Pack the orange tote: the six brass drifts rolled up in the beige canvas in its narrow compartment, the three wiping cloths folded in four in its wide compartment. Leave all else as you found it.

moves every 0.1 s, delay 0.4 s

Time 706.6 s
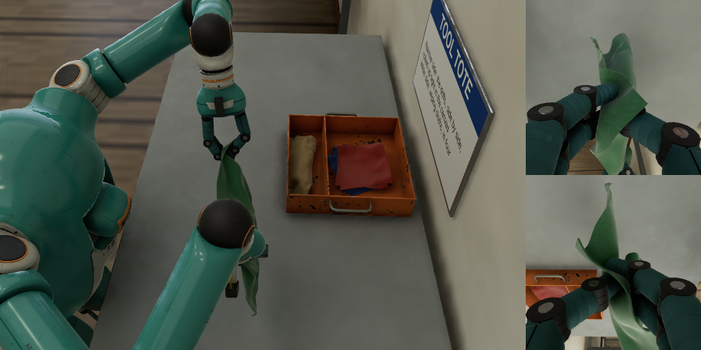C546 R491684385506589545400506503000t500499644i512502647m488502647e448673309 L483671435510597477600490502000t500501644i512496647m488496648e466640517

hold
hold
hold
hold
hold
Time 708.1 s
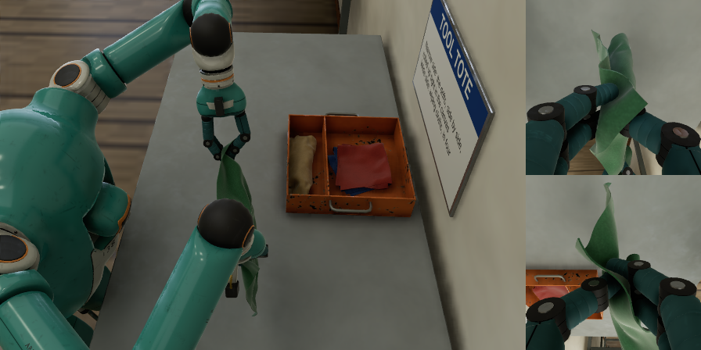C546 R491684385506589545400506503000t500499644i512502647m488502647e448673309 L483671435510597477600490502000t500501644i512496647m488496648e466640517

hold
hold
hold
hold
hold
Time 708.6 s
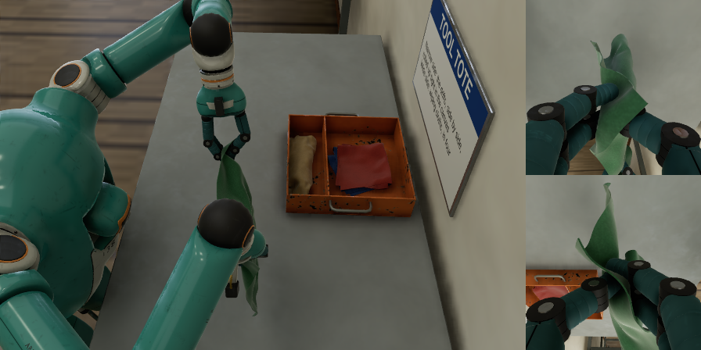C546 R491684385506589545400506503000t500499644i512502647m488502647e448673309 L483671435510597477600490502000t500501644i512496647m488496648e466640517

hold
hold
hold
hold
hold
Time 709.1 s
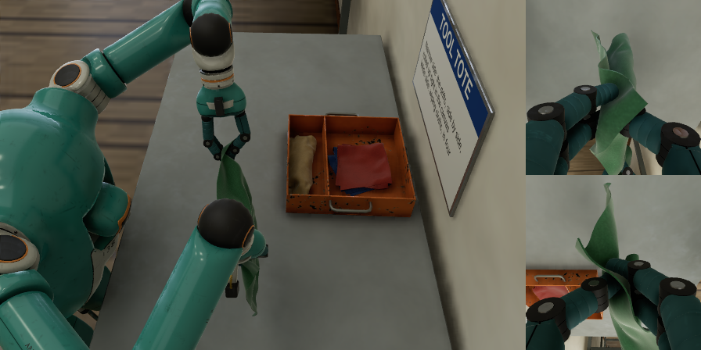C546 R491684385506589545400506503000t500499644i512502647m488502647e448673309 L483671435510597477600490502000t500501644i512496647m488496648e466640517

hold
hold
hold
hold
R498499500498500500500 L499501501501501500500
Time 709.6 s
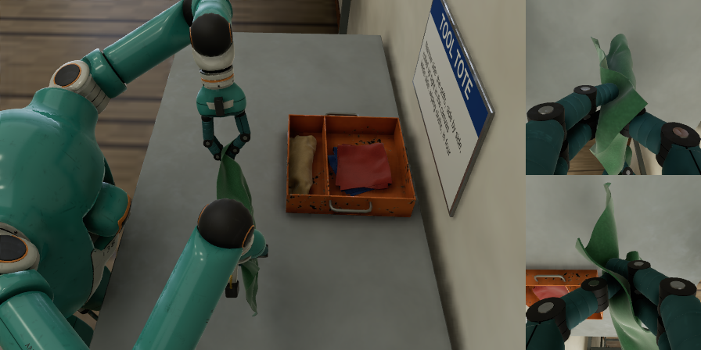C546 R491684385506589545400506503000t500499644i512502647m488502647e448673309 L483671435510597477600490502000t500501644i512496647m488496648e466640517

R495498500495500500500 L498503503502501500500
R491497500492500500500 L496505505503500501500
R488496500490500500500e504485504 L496507506504500501500
R487495499489500501500e503478505 L495508507505500502500
R486495499487500501500e502475505 L494509508505500502500
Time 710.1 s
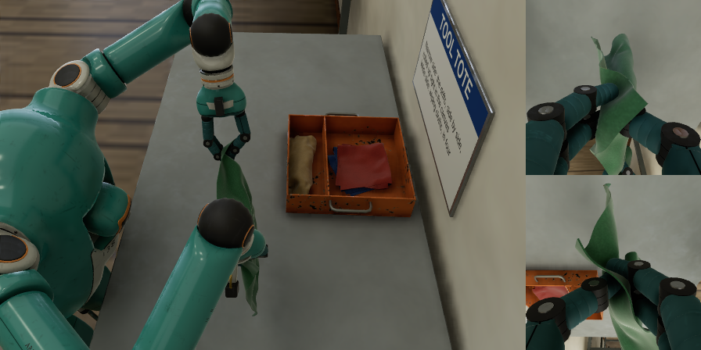C546 R490684385506589544400506503000t500499644i512502647m488502647e448673309 L483671435510597478600490501000t500501644i512496647m488496648e466640517

R486494499487500500500e501475505 L494508507504500501500
R487497500489500500500e500477505 L495509507504500501500
R489497500491500501500e500480505 L495506506504500501500
R491497500492500501500e502485506 L496505505503501501500
R493498499494500500500e502489506 L497505504502501501500
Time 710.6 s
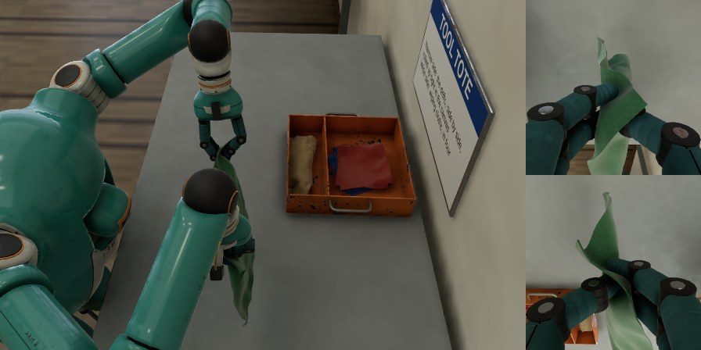C546 R485683384506595529400505502000t500499644i512502647m488502646e450664312 L481674438507598484600493501000t500501644i512496647m488496648e466641517

R495498500495500500500e500490503 L498503503502500501500
R497499500
hold
R500499499
hold
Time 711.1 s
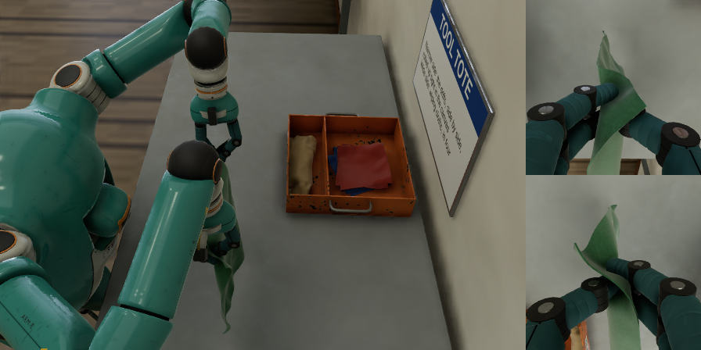C546 R479681384506599511400505501000t500499644i512502647m488501646e450655314 L478679441505599490600494499000t500501644i512496647m488496648e466642518

hold
hold
hold
hold
hold
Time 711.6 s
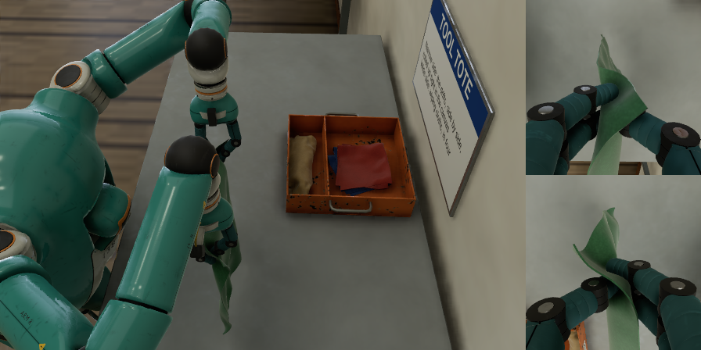C546 R478681384505599509400505501000t500499644i512502647m488501646e450653315 L478679442505599491600495500000t500501644i512496647m488496648e466642518

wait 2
R498503500 L499503500
R497505500499500501500e496496497 L497505500501500501500
R495507500499500502500e495494497 L495508500
R494509500499500502500e495496496 L494510500500500502500
R493514500499500503500 L493514501501500503500
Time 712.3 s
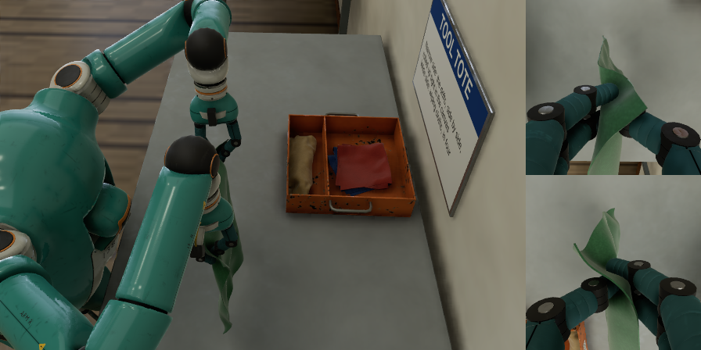C546 R478681384505599509400505501000t500499644i512502647m488501646e450653315 L478679442505599491600495500000t500501644i512496647m488496648e466642518

R493515500499500503500 L493515501501500503500
R497517500499500503500 L496517500501501503500
R501518500498500503500 L501518500501501503500
R507518500498500503500 L506519499502500503500
R512517500499500503500 L511517500502500503500
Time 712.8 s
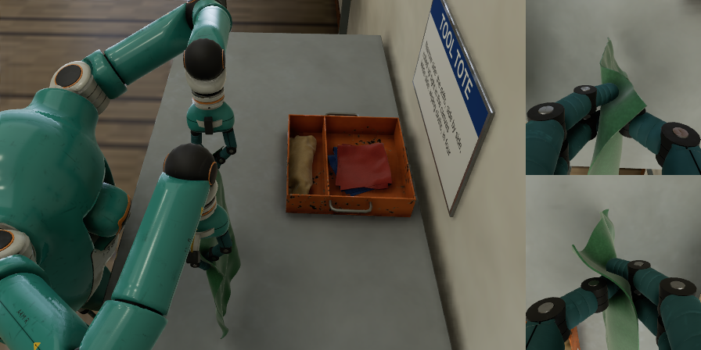C546 R475686384502600507400501501000t500499644i512502647m488501646e449652314 L475684442502600493600498500000t500501644i512496647m488496648e467643518

R516514500499500502500 L515515500
R518512500499500501500 L518512500501500501500
R519510500499500501500 L519511500501500501500
R519510499499500501500 L520510500
R519510500499500501500 L520510499500500501500
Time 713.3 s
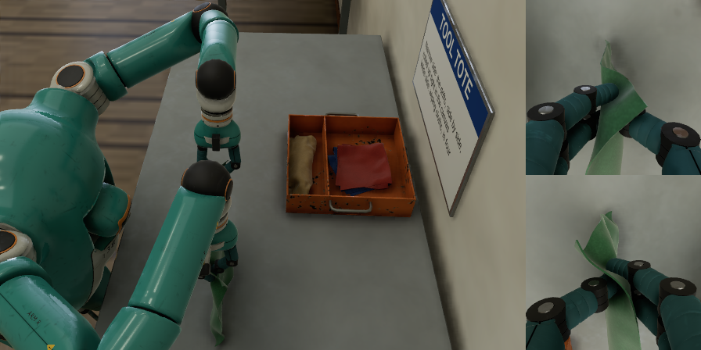C546 R478695384496600505400496501000t500499644i512502647m488501646e451656314 L477694441496600495600504499000t500501644i512496647m488496648e469649517

R519510500499500501500 L520510499501500501500
R519511500e506503507 L519511500501500501500
R519512500 L518511500
R518512500499500500500 L518512500
R517514500 L518514500
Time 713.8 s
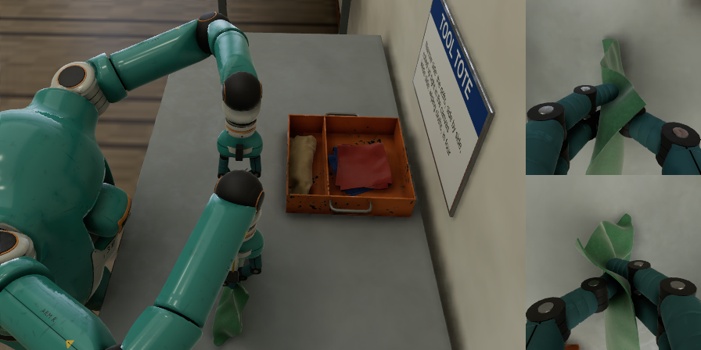C546 R487700384494600504400494501000t500499644i512502647m488501646e455661318 L487699441494600496600506499000t500501644i512496647m488496648e472653515

R516514500 L517514500501500500500
R516514500 L517514500
R517514500 L517514499
R517514500499500500500 L517514499
R517514500 L517514500
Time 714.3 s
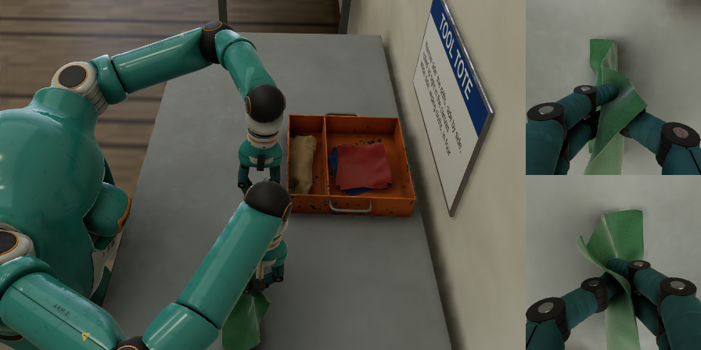C546 R498707384493600503400493501000t500499644i512502647m488501646e459663322 L498706441493600497600507499000t500501644i512496647m488496648e473657512

R517514500 L517514500501500499500
R516514500499500499500 L517514500
R516514499499500498500 L516514500
R516514500 L516514500500500498500
R517514500499500498500 L517514500501500497500
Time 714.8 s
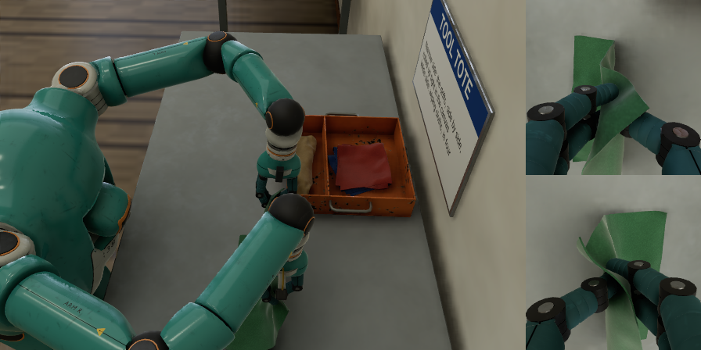C546 R507715384492600502400492501000t500499644i512502647m488501646e462668326 L507714441493600498600507499000t500501644i512496647m488496648e475661508

R516513500499500497500 L516513499
R515513500 L515513499500500498500
R514512500500500498500 L514512500500500498500
R512511500499500498500 L513511500501500498500
R511509500499500498500 L512509500501500498500
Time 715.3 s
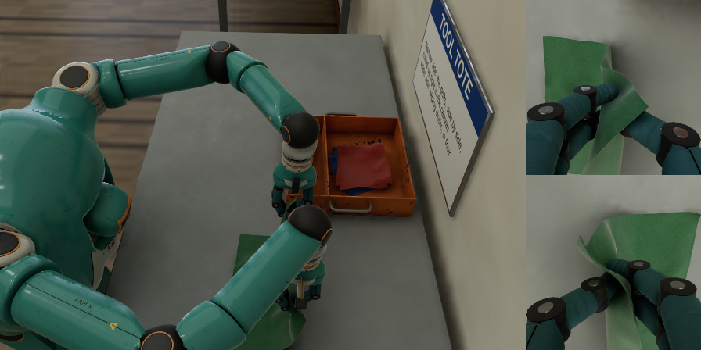C546 R516723383495600501400495501000t500499644i512502647m488501646e465671331 L516722441495600499600505499000t500501644i512496647m488496648e477665504

R510508500 L510508499500500498500
R508507500500500498500 L508507500
R507506500 L507506500500500499500
R505505500e502498503 L506505500
R504504500499500499500 L504504500501500499500
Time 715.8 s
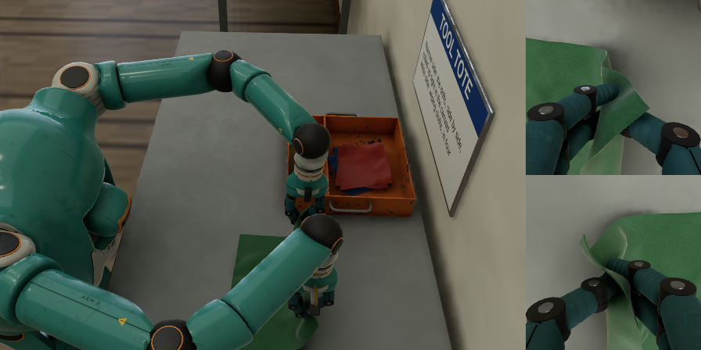C546 R523728383498600500400498501000t500499644i512502647m488501646e467674335 L523727441498600500600502499000t500501644i512496647m488496648e478668500

R503501500 L502502500
L501500500500500499500
L500500500
hold
hold
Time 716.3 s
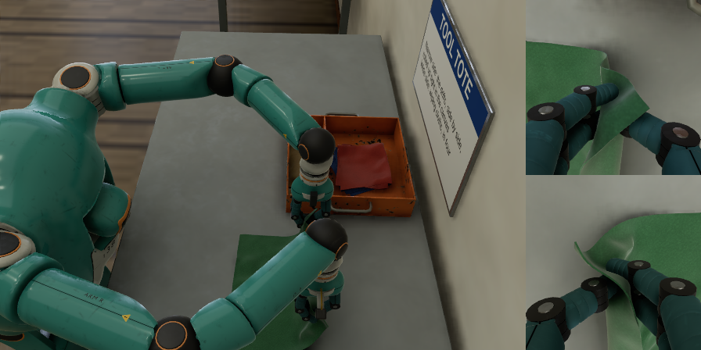C546 R526731383500600500400500501000t500499644i512502647m488501646e468675336 L526730441500600500600500499000t500501644i512496647m488496648e478670498

hold
hold
R497500500 L498499500500500499500
R493499500500500498500 L495499500500500498500
R490498500500500497500 L492499500500500497500
R487497500500500496500 L489500500500500496500
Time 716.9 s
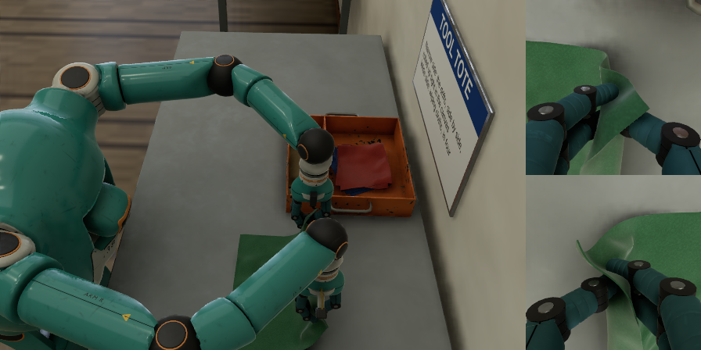C546 R526731383500600500400500501000t500499644i512502647m488501646e468675336 L526730441500600500600500499000t500501644i512496647m488496648e478670498

R483498500500501495500 L486501500500501495500
R481499500500501495500 L484501501500501494500
R480500501500501495500 L483502500500502494500
R480501501500502495500 L483503500500502495500
R480502500500502495500 L483505500500502495500
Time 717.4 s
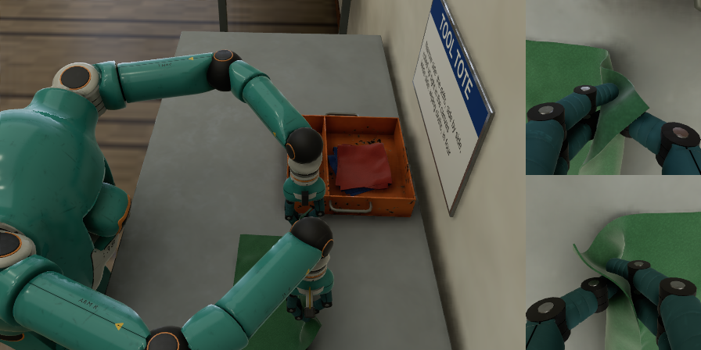C546 R522730383504600500400504500000t500499644i512502647m488501646e466674332 L523730441505600500600495499000t500501644i512496647m488496648e478669502

R481503500500502495500 L484506501500501495500
R481505500500501495500 L484507501500501495500
R481507500500501495500 L485508500499501495500e497499508
R482508500499501495500 L485509500499500495500
R482509501499500495500 L486509501500500495500
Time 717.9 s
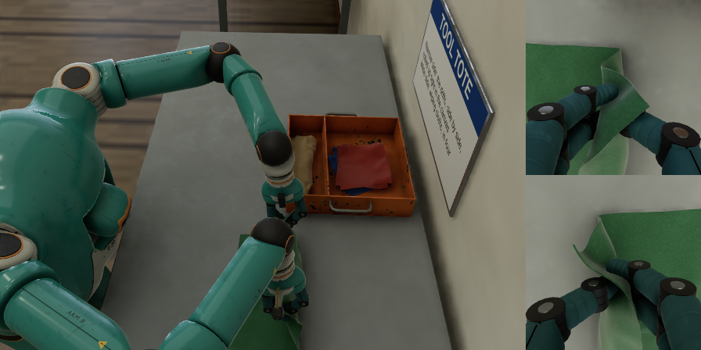C546 R512730384514599500401514503000t500499644i512502647m488501646e460674323 L515731441516599499599484496000t500501644i512496647m488496648e476669510

R483510501500500495500 L486511501500500495500
R483511500500500496500 L487511500500500496500
R484512500500500496500 L488512500500500496500
R485513500500500496500 L489513500500500496500
R486514500500500496500 L490513500500500496500
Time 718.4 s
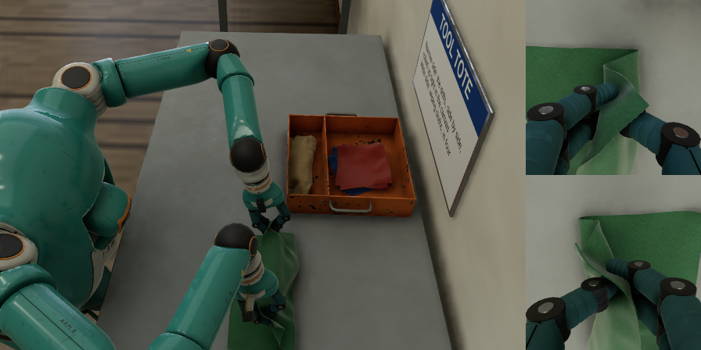C546 R502734384524597499403524504000t500499644i512502647m488501646e456676317 L507736441525597499597475495000t500501644i512496647m488496648e474669514

R488513501500500496500 L491511500500500497500
R490512501500500497500 L493510500500500498500
R491511500499500497500 L494510500500500498500
R492510500 L495509500500500498500
R494508501500500498500 L496507500500500498500
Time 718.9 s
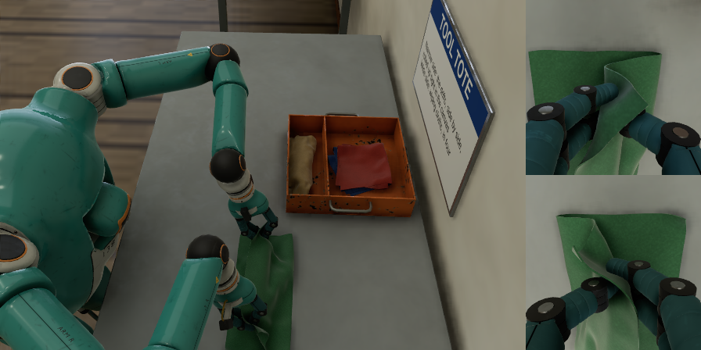C546 R493742384533595499406533504000t500499644i512502647m488501646e453679314 L500743441533594498594467496000t500501644i512496647m488496648e474673515

R495507500 L497505500
R496506500500500499500 L497504500500500499500
hold
hold
hold
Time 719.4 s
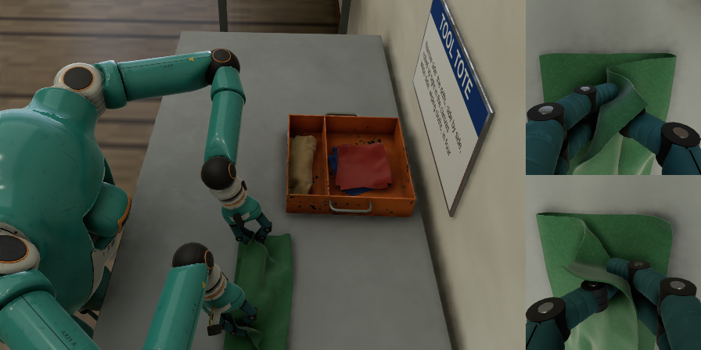C546 R489747384537593498407537504000t500499644i512502647m488501646e452683313 L498747441537593498593463496000t500501644i512496647m488496648e474676515

hold
Rt500527481
Rt500521486i500480488m500484490 Lt500478485i500520488m500520487
R500499500t500503496i500498496m500500497 Lt500497496i500503496m500503495
Rt500484500i500514499m500516500 Lt500516501i500487499m500487499
Rt500479502i500516500m500518501 Lt500521502i500484500m500484500
Rt500476503i500519500m500520501 Lt500524503i500482501m500483501
Rt500488501i500511500m500510501 Lt500512501i500490500m500491500
